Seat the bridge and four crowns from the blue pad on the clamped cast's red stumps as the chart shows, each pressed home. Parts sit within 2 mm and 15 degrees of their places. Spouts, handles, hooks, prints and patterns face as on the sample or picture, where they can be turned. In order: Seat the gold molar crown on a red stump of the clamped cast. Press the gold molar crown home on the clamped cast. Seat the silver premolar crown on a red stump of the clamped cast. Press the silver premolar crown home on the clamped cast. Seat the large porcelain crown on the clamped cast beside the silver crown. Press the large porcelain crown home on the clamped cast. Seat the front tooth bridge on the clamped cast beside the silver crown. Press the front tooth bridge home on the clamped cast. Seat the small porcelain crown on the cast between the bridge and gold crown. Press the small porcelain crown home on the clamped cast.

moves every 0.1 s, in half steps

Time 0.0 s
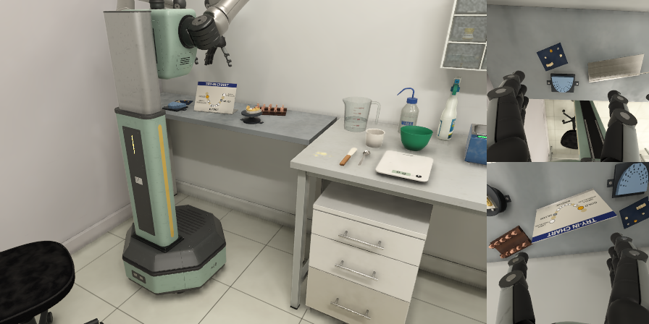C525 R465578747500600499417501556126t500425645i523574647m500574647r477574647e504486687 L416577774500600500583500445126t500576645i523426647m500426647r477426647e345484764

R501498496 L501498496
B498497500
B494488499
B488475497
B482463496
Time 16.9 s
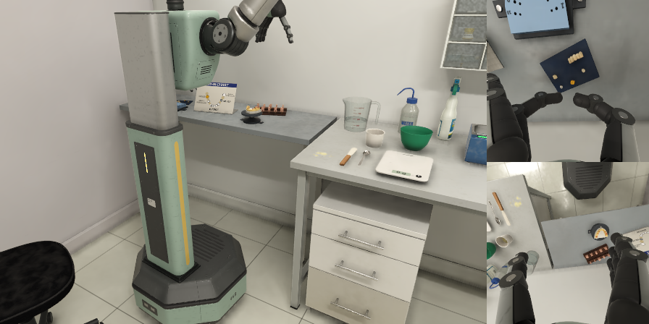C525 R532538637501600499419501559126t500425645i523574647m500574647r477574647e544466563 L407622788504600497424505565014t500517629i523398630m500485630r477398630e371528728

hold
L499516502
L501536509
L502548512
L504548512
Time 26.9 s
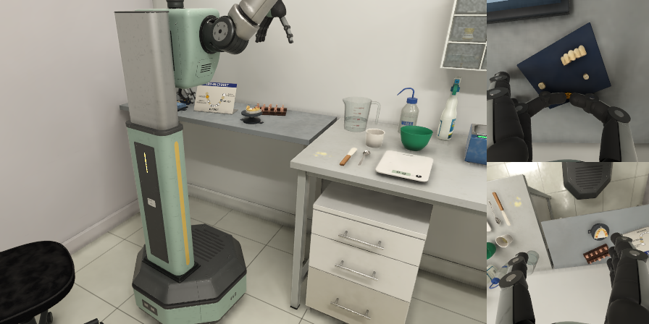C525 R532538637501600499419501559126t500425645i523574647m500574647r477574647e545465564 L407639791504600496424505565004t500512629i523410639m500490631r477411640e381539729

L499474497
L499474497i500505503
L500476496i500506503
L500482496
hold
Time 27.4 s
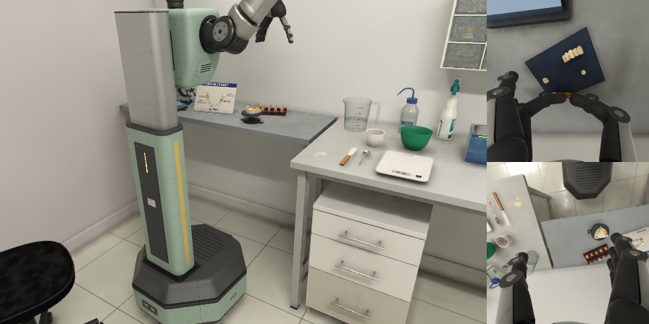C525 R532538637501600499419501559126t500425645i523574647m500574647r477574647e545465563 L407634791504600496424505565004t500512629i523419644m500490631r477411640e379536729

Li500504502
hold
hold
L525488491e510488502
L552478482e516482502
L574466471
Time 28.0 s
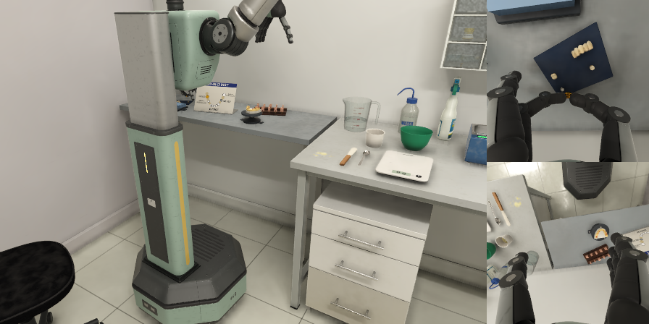C525 R532538637501600499419501559126t500425645i523574647m500574647r477574647e545466563 L412632790504600496424505565004t500512629i523422645m500490631r477411640e380533729

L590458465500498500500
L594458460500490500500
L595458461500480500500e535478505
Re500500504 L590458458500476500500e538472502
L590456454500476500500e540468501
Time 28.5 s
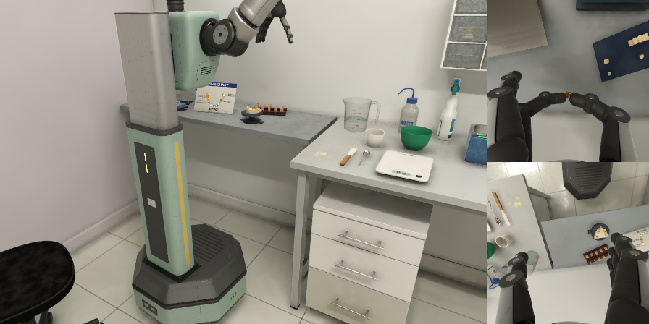C525 R532538637501600499419501559126t500425645i523574647m500574647r477574647e544466563 L437621780504600497417505555004t500512629i523422645m500490631r477411640e386527730

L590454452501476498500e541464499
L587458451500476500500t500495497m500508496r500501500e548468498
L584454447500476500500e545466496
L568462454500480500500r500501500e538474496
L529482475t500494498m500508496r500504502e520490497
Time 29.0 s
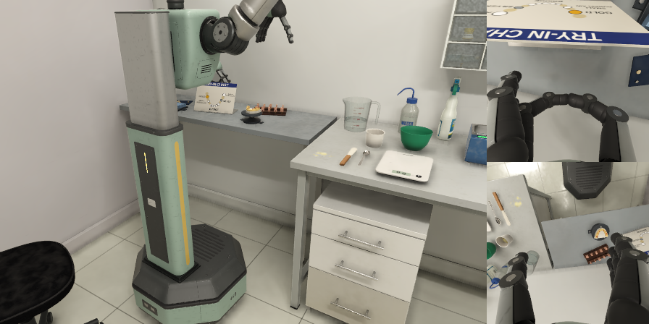C525 R532538637501600499419501559126t500425645i523574647m500574647r477574647e545465563 L459610767505600499407505536000t500508627i523422645m500496628r477412640e396518729

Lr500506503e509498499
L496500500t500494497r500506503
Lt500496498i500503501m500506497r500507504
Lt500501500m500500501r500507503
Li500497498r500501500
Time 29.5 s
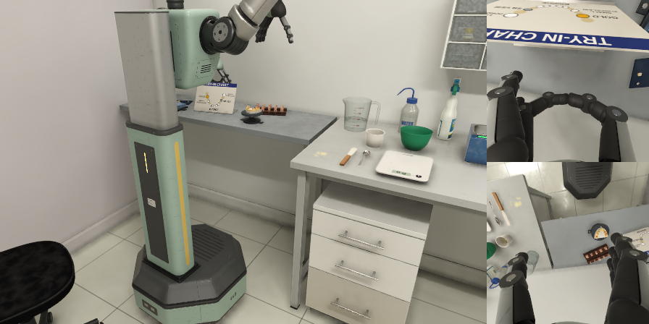C525 R532538637501600499419501559126t500425645i523574647m500574647r477574647e545465563 L460610767505600498407505535000t500508628i523424646m500495629r477421645e397518729

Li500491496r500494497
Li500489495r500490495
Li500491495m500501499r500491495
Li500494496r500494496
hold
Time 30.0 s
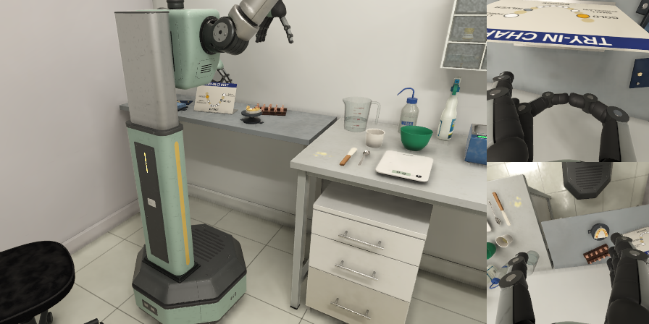C525 R532538637501600499419501559126t500425645i523574647m500574647r477574647e545465563 L460610767505600498407505535000t500510628i523412640m500494630r477412640e397518729

Lt500499499r500497498
L499496497
L499480497500514500500t500501500i500497498m500499500r500497498
L498458499500532500500t500505501i500492494m500494501r500492495e509462493
L497434501500550500500t500507501i500490492m500491501r500489492e513442488
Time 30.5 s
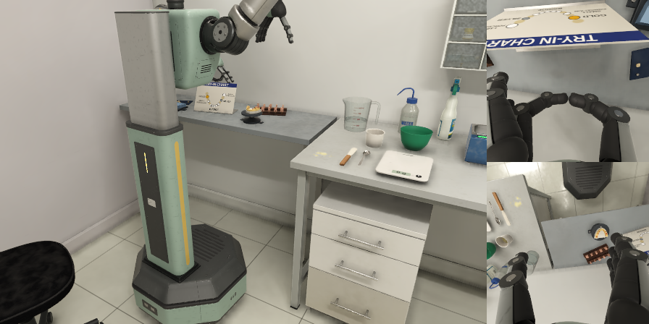C525 R532538637501600499419501559126t500425645i523574647m500574647r477574647e545465563 L460604767504600498413505550002t500512629i523406636m500491630r477404635e397514729

L497414501500564500500t500507501i500491493m500491501r500490492
L495408502500570500500t500505500
L493410506500572500500
L488414513499570502500i500498498
L482422519497570501500i500498499
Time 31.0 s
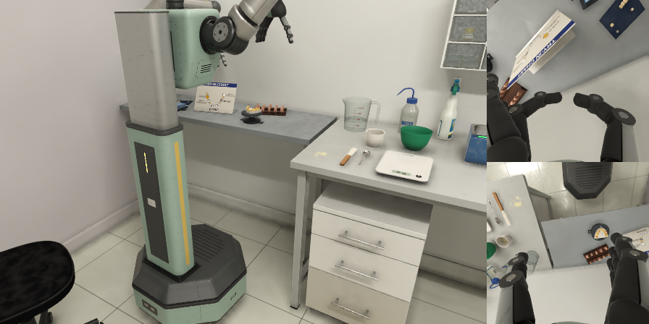C525 R532538637501600499419501559126t500425645i523574647m500574647r477574647e545465563 L458580770502600495462505592016t500517629i523399630m500484631r477400631e401499724

L482476519498572499500
L482540519500570500500
L483572515500566500500
L491568507500556500500r500497497
L496550500500542500500
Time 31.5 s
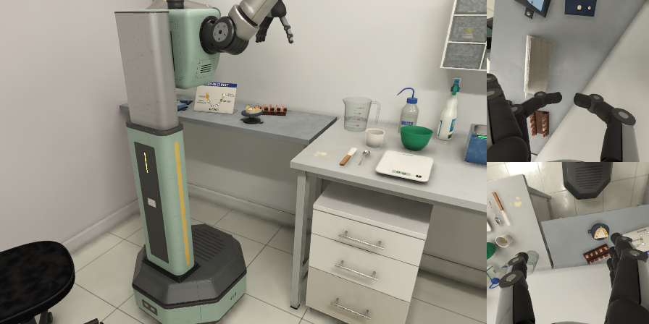C525 R532538638501600499419501559126t500425645i523574647m500574647r477574647e545465563 L454591774499600494520506598016t500518629i523397629m500484631r477400631e404500724

L497534497500528500500
L497516497503514499500
Lr500496497
L499498497500500500500
Lr500498498
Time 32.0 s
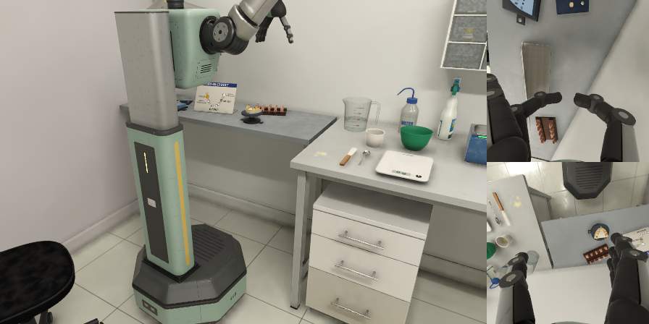C525 R532538637501600499419501559126t500425645i523574647m500574647r477574647e545465563 L454594774498600495529505596016t500518629i523397629m500484631r477397629e404502725

hold
hold
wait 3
L498498499
hold
L496500499
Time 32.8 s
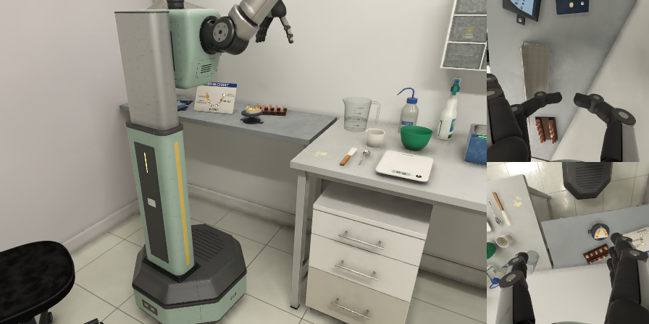C525 R532538637501600499419501559126t500425645i523574647m500574647r477574647e545465563 L454594774498600495528505596016t500518629i523397629m500484631r477397629e405502725

hold
hold
hold
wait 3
L513498490500508500500
L527498481500516500500
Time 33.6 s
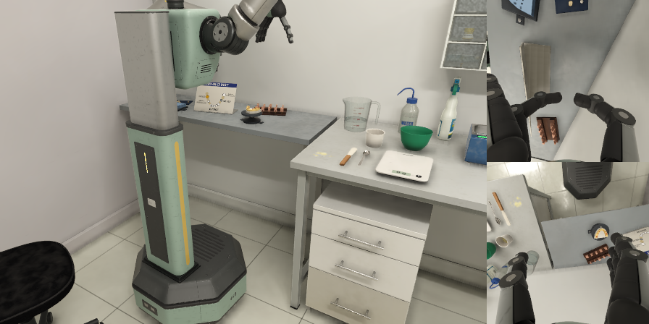C525 R532538637501600499419501559126t500425645i523574647m500574647r477574647e545465563 L456595773498600495532505594016t500518629i523397629m500484631r477397629e405502725

L542498471500524500500
L550498466500528500500
L554500463500532500500e540506492
L551500464501532498500e537508493
L550500466501530498500
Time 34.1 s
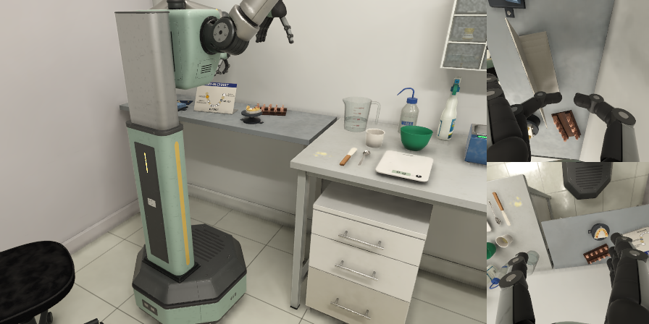C525 R532538637501600499419501559126t500425645i523574647m500574647r477574647e545465563 L469595764497600496557505582016t500518629i523397629m500484631r477397629e413502723

L550498466500530500500
L539498473500524500500
L527498481500516500500
L513498490500508500500
hold
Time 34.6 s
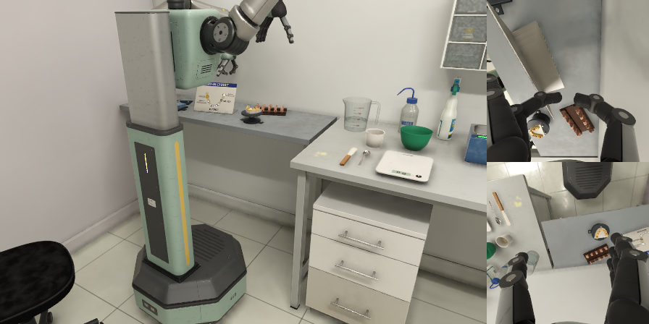C525 R532538637501600499419501559126t500425645i523574647m500574647r477574647e545465563 L478595759496600497569505572016t500518629i523397629m500484631r477397629e420501720

L496500499
hold
hold
hold
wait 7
L483492489497494492500
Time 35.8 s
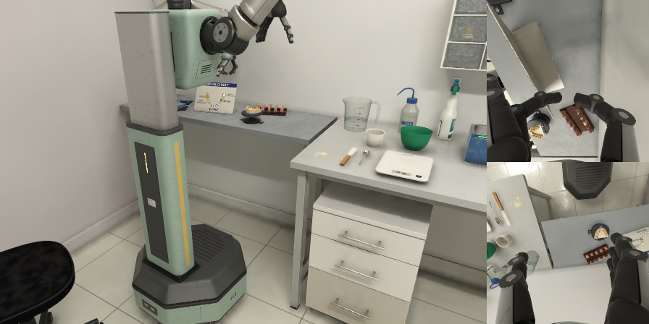C525 R532538637501600499419501559126t500425645i523574647m500574647r477574647e545465563 L477595759497600496569505572016t500518629i523397629m500484631r477397629e420501720

L463484479494486487500
L447476472492480482500
L437472464489476478500
L434470461488476476500
L436474461488476476500
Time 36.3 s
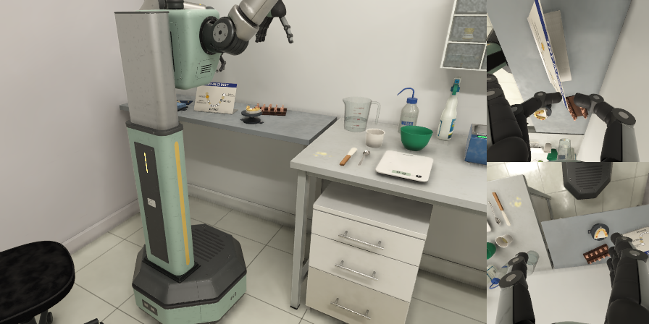C525 R532538637501600499419501559126t500425645i523574647m500574647r477574647e545465563 L463589751517598489554500584016t500518629i523397629m500484631r477397629e389500725

L437478464486474477500
L434480465487474478500
L428482465489476478500e372534470
L422486464491476479500e370542459
L420490464494478483500e382546450
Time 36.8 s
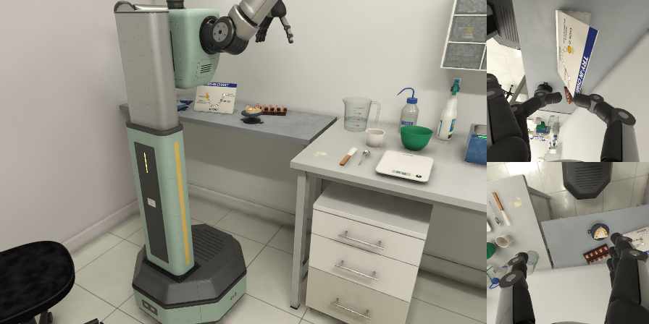C525 R532538637501600499419501559126t500425645i523574647m500574647r477574647e545465564 L444584742539591487532500595016t500518629i523397629m500484631r477397629e352509718

L415494464498480488500
L411498464501480492500
L406500465501480492500
L402504465500482494500
L399506466501480492500
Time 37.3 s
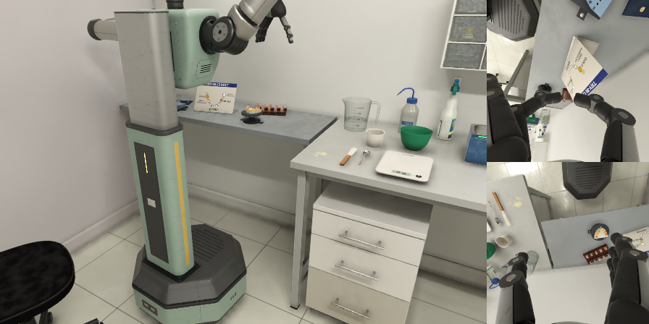C525 R532538637501600499419501559126t500425645i523574647m500574647r477574647e545465564 L419585733549587496514497599016t500518629i523397629m500484631r477397629e324529699

L405512468501480492500e436578401
L407518469501480492500e444556393
L413524469500480494500e450532387
L417530471500480494500e457510386
L421538472498478495500e464486386
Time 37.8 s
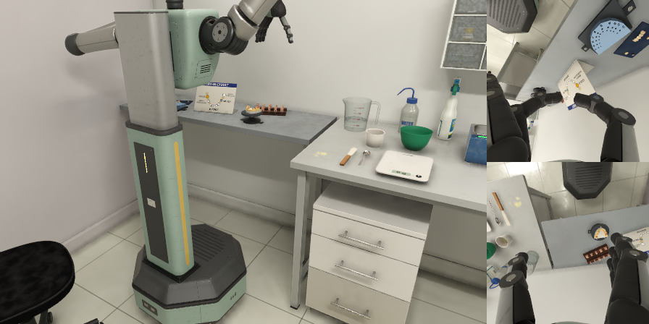C525 R532538637501600499419501559126t500425645i523574647m500574647r477574647e545465564 L395591726555583507494496600016t500518629i523397629m500484631r477397629e309543668

L426544475494474498500e475480406
L430550476490472503500
L435558478487470506500
L441568481484468507500
L444574480484468507500e499506465
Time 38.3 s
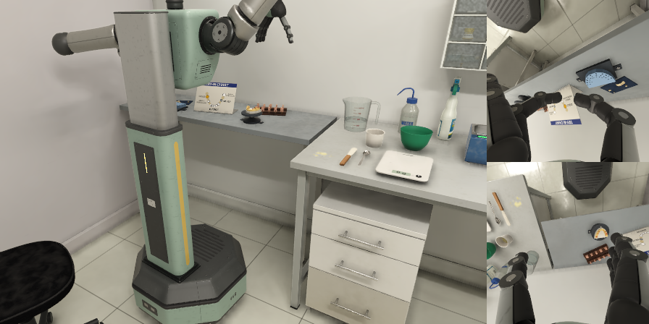C525 R532538637501600499419501559126t500425645i523574647m500574647r477574647e545465564 L377608721550586512467506594016t500518629i523397629m500484631r477397629e305540649

L447576481485470505500e501514470
L450582480485470505500e502514475
L451586482485470505500e501512481
L451586482484468507500e501512486
L451582482484468507500e502512490
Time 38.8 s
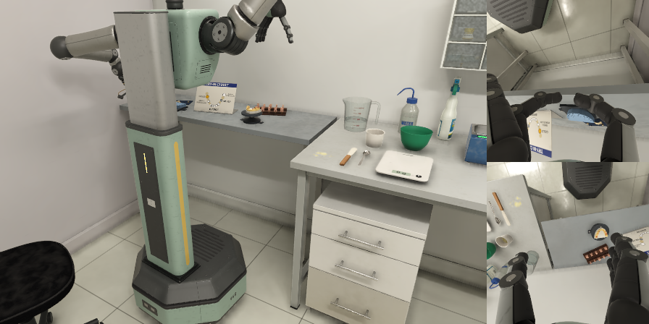C525 R532538637501600499419501559126t500425645i523574647m500574647r477574647e545465564 L363631717543590512442517579016t500518629i523397629m500484631r477397629e305544642

L452582481486470507500e503516493
L461566484490478504500e503516497
L474542490492484503500e502510501
L487520495e501506498
hold
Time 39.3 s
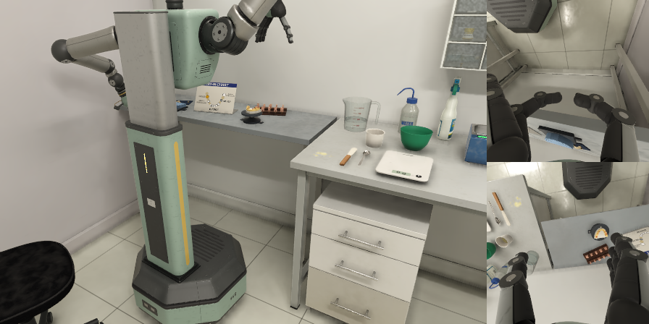C525 R532538637501600499419501559126t500425645i523574647m500574647r477574647e545465564 L355644714538592512429521568016t500518629i523397629m500484631r477397629e306547642

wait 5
L503498499
hold
hold
hold
hold
L501498498500498500500
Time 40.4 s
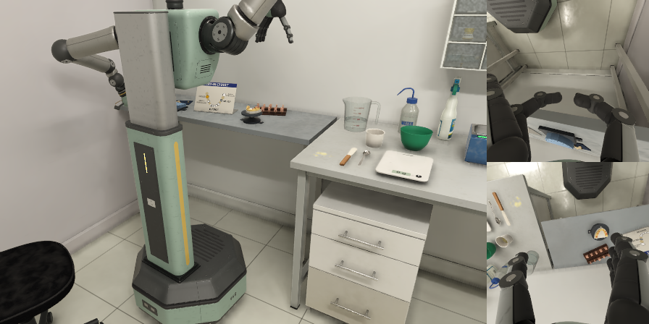C525 R532538637501600499419501559126t500425645i523574647m500574647r477574647e545465564 L355644715538592511430521568016t500518629i523397629m500484631r477397629e306547642

hold
hold
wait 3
B499499500
B496494500
B491487500
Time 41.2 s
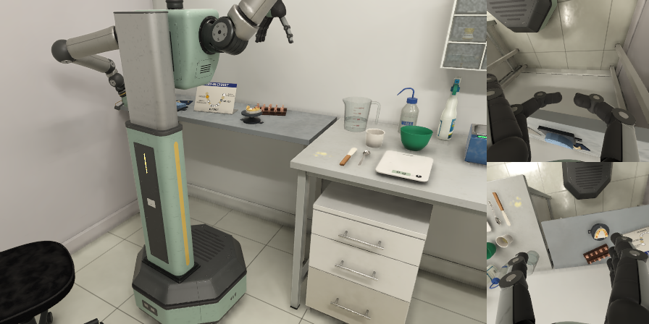C525 R532538637501600498419502559126t500425645i523574647m500574647r477574647e545465563 L356644714538592511429521567016t500518629i523397629m500484631r477397629e306547641

B486480500
B481474500
L501494492 B478468500
B474463500
B471458499
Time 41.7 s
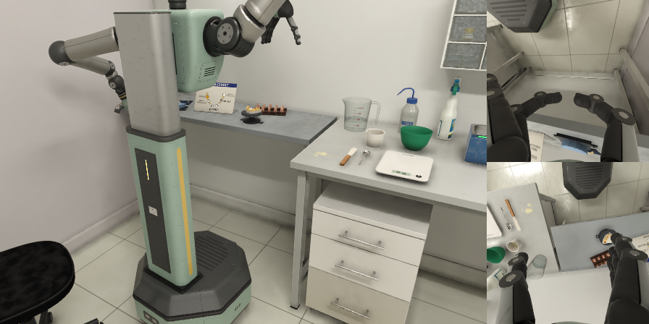C525 R538538619501600499419501559126t500425645i523574647m500574647r477574647e551465545 L361644696538592512429521567016t500518629i523397629m500484631r477397629e312547623

B467453499
B464450500
B462446500
B460444500
B459442499
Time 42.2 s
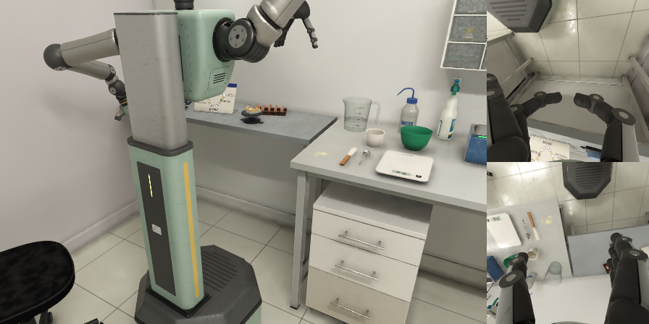C525 R549538587501600499419501559126t500425645i523574647m500574647r477574647e562465513 L373644664538592512429521567016t500518629i523397629m500484631r477397629e323547592

B459442499
B459442500
B460444500
B460443500
B462446499
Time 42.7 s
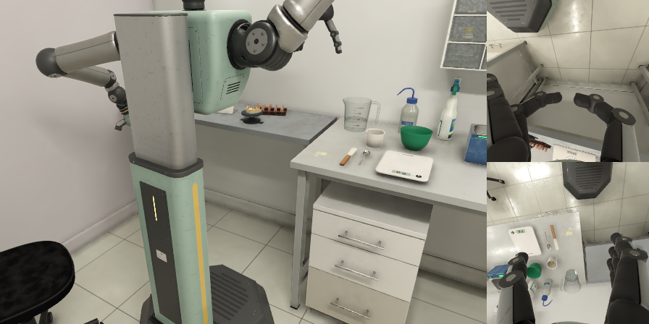C525 R561538551501600499419501559126t500425645i523574647m500574647r477574647e574465477 L385644628538592511429521567016t500518629i523397629m500484631r477397629e335547556

B464449500
B466452500
B470456500
B473462499
B477468499
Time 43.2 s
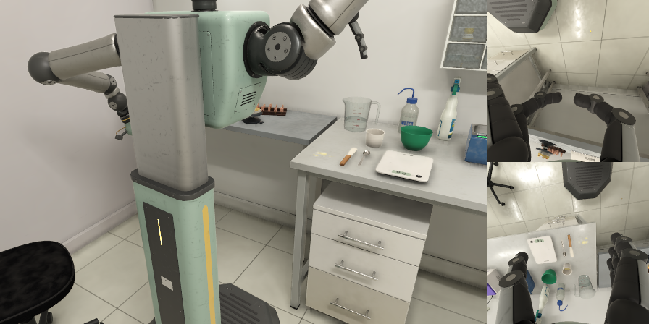C525 R572538521501600499420501559126t500425645i523574647m500574647r477574647e584465448 L395644599538592512429520568016t500518629i523397629m500484631r477397629e345547527

B481473500
B486480500
B490486500
B495493500
hold
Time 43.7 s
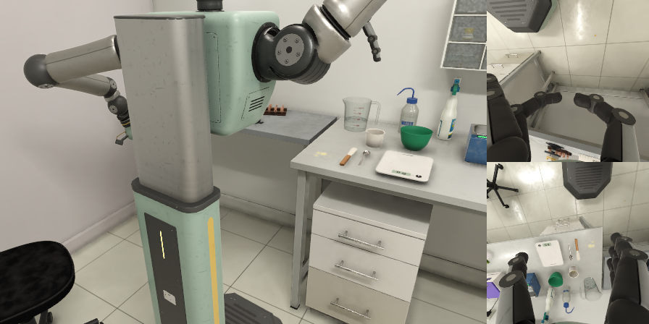C525 R576538509501600499420501559126t500425645i523574647m500574647r477574647e588465437 L399644588538592512429520568016t500518629i523397629m500484631r477397629e349547516

hold
L500514506501512507500
L503526510507526514500
L505538515509538521500
L506546517512546524500e507500569
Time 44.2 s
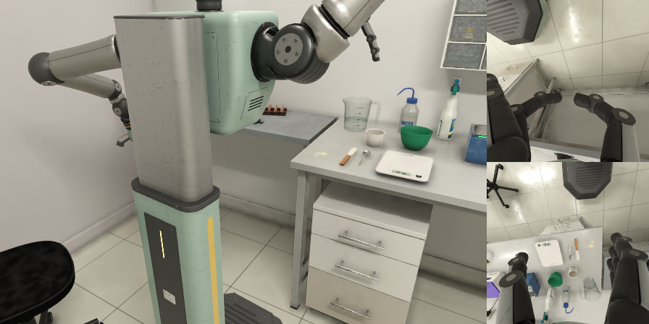C525 R575538510501600499420501559126t500425645i523574647m500574647r477574647e588465437 L399649591531595509440512579016t500518629i523397629m500484631r477397629e349546524

L507552520513548527500
L505552519513548527500
L503548519511546526500e518480589
L503546519511544526500e530450618
L501546518511544526500e550440639
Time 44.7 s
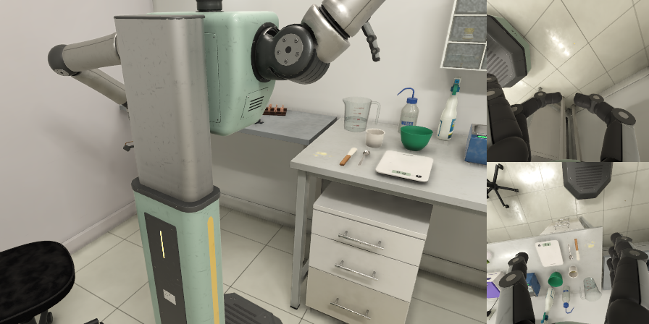C525 R575538510501600499420501559126t500425645i523574647m500574647r477574647e588465437 L400663597511599511479492597016t500518629i523397629m500484631r477397629e354541548

L504550517511548526500e567456639
L506550517511548526500
L508550518513550527500e573510592
L506552517513550527500e565530569
L506554517511548526500e557544551
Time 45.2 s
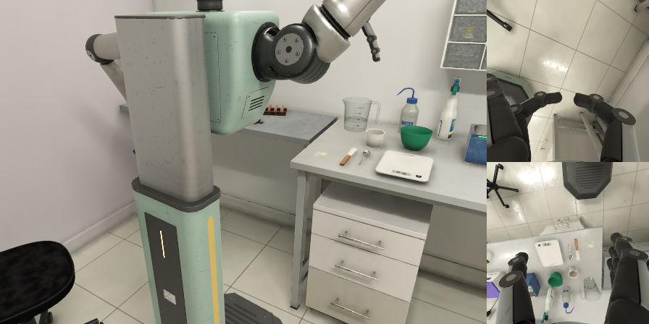C525 R575538510501600499420501559126t500425645i523574647m500574647r477574647e588465437 L402678602494598520528482594016t500518629i523397629m500484631r477397629e373539577

L503552519511548526500e549552535
L505552519513550527500e544558524
L503552519513548527500e536560512
L503550519513548527500e533562504
L502552516513550527500e534564501
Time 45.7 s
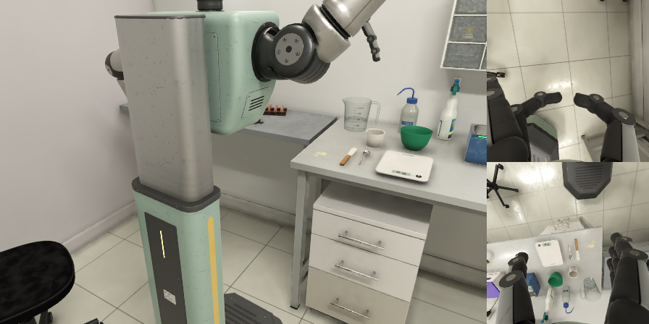C525 R575538510501600499420501559126t500425645i523574647m500574647r477574647e588465437 L403693608483591537571486569016t500518629i523397629m500484631r477397629e384554583

L504552517513548527500e543560504
L505554519513550527500e544564498
L504552521513550527500e540566490
L500554517511550526500e539568483
L501552518511548526500e538570476
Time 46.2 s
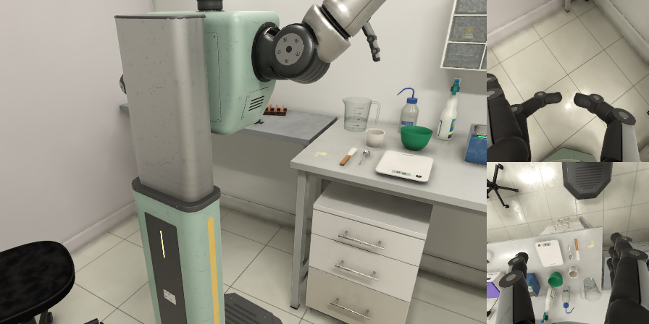C525 R575538510501600499420501559126t500425645i523574647m500574647r477574647e588465437 L404708614482582555596501529016t500518629i523397629m500484631r477397629e395572581

L500542515511540522500e533560477
L503532510509530516500e525546480
L502516505504518510500e512526486
hold
hold
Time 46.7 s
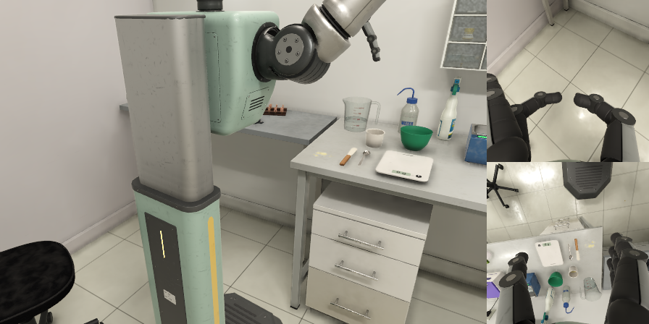C525 R575538510501600499420501559126t500425645i523574647m500574647r477574647e588465437 L404715617486576563599513506016t500518629i523397629m500484631r477397629e400582577

hold
hold
R499502497 L500500500
R499506497e499508502 L500506500e502508501
R501512496e499514502 L501512498e500514500
R501520496e499522502 L501518498e500520500
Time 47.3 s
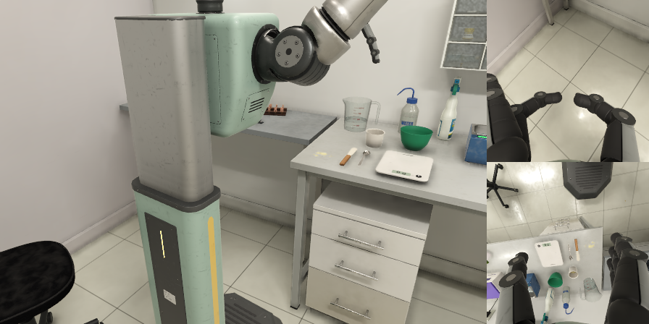C525 R575540510501600499420501559126t500425645i523574647m500574647r477574647e588467437 L404717617486576563599513506016t500518629i523397629m500484631r477397629e400584577

R499526497e499528502 L498524499e500526500
R499532497e499534502 L499532497e500534500
R499536497e499538502 L501536498e500540500
R501544496e502542501 L500542500e503544499
R501550496e506546502 L500548500e508550497
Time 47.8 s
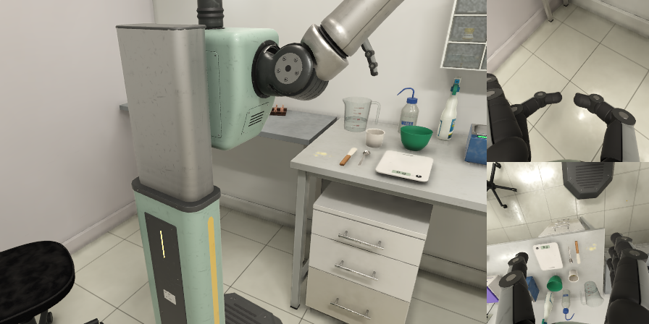C525 R575549510501600499419501559126t500425645i523574647m500574647r477574647e588476437 L404727617486576563599513506016t500518629i523397629m500484631r477397629e401593576

R499550497e506546502 L501548498e507550494
R499542497e501542503 L501540498e503544499
R500540496e499542502 L498540499e500542500
R500540496e499542502 L498540499e500542500
R501540498e499542502 L500540500e500542500
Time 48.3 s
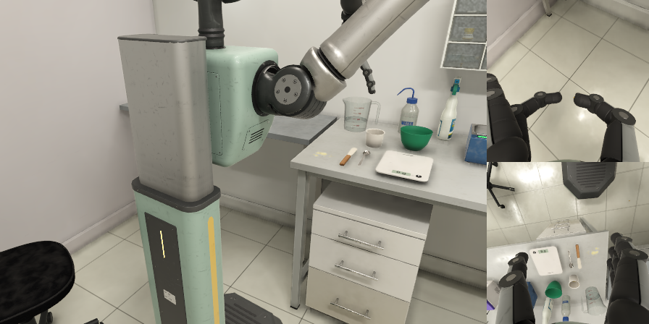C525 R575562510501600499420501559126t500425645i523574647m500574647r477574647e589488437 L404739617486576563599513506016t500518629i523397629m500484631r477397629e401606576

R501540498e499542502 L500538500e500542500
R501542498e501542503 L500540500e500542500
R499540497e499540502 L499538497e500540500
R499540497e502542501 L499540497e502542501
R500540496e500542500 L500538500e500540500
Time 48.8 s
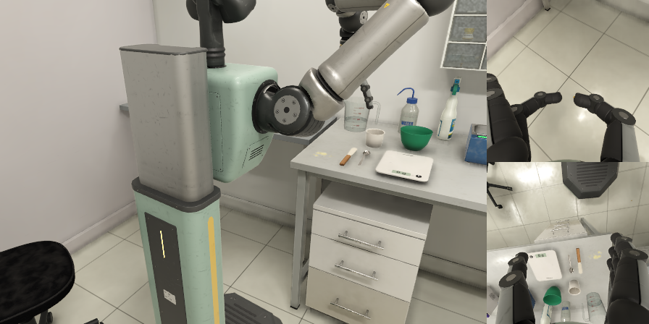C525 R575573510501600499420501559126t500425645i523574647m500574647r477574647e589499437 L404750617486576563599513506016t500518629i523397629m500484631r477397629e401617576

R501540496e499542502 L500538500e499540502
R501540498e499542502 L500538500e500542500
R499540497e499542502 L501540498e500544500
R499542497e501542503 L501542498e503544499
R499542497e501542503 L498540499e503542499
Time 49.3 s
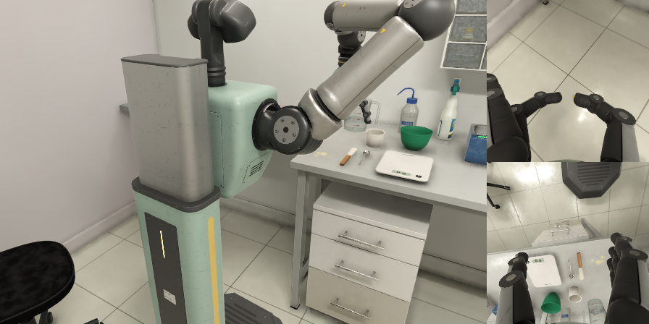C525 R575584510501600499420501559126t500425645i523574647m500574647r477574647e589510437 L404762617486576563599513506016t500518629i523397629m500484631r477397629e401628576

R501540498e501540503 L501538498e500542500
R501538498e499540502 L500536500e500540500
R499538497e499542502 L500538500e500542500
R499538497e499540502 L500538500e499540502
R501540498e500542500 L500540500e500542500
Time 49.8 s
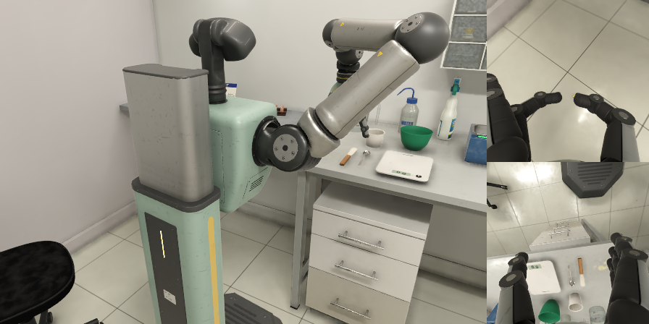C525 R575595510501600499420501559126t500425645i523574647m500574647r477574647e589521437 L404773617486576563599513506016t500518629i523397629m500484631r477397629e401639576

R501542498e500542500 L501540498e500544500
R501542498e502542501 L501542498e501544498
R499540497e502542501 L500538500e502542501
R500542496e502542501 L498540499e502542501
R500540496e500540500 L498538499e500540500
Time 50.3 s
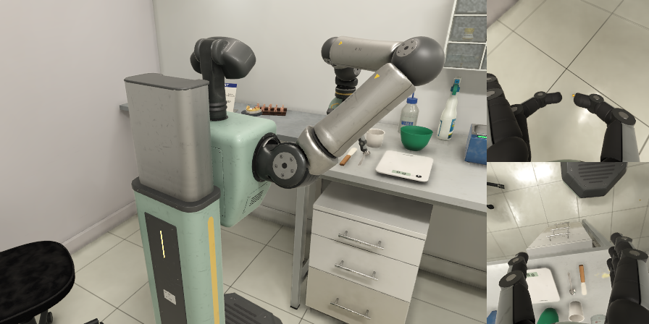C525 R575607510501600499420501559126t500425645i523574647m500574647r477574647e589533437 L404784617486576563599513506016t500518629i523397629m500484631r477397629e401651576

R501538498e499540502 L501538498e500540500
R501540498e499540502 L500538500e500542500
R501540498e499542502 L500540500e500542500
R499538497e499540502 L500538500e499540502
R499540497e499542502 L500538500e500542500
